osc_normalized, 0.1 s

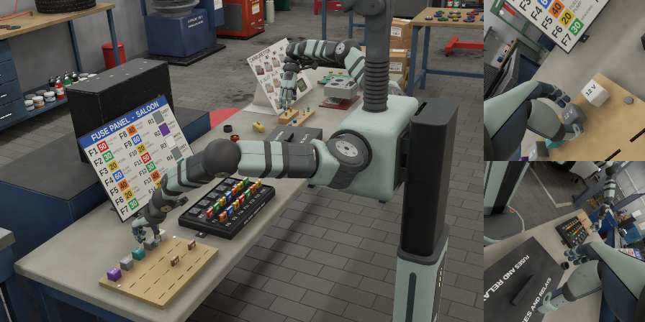R 520 -426 196, 0 0 -100, -14 99 0, 81, tips 13 -10 103, 18 89 104, 3 90 105, -11 90 102. L 602 371 25, 0 0 -100, -100 -1 0, 40, tips 12 -13 104, 20 -66 105, 5 -66 105, -8 -34 55. Base. Camera -356 1321 920, 48 -75 -44, -86 -51 -6

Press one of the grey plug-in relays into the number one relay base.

[0.000, 0.000, 0.000, 0.000, 0.000, 0.000, -1.00, 0.000, 0.000, 0.000, 0.000, 0.000, 0.000, 0.000, 0.000, 0.000, 0.000, 0.000, 0.000, -0.001, 0.001, -0.005, 0.000, 0.000, 0.000, 0.19, 0.003, -0.016, 0.000, 0.000, 0.016, 0.000, 0.000, 0.015, 0.000, 0.000, 0.000, 0.000, 0.000, 0.000, 0.000]
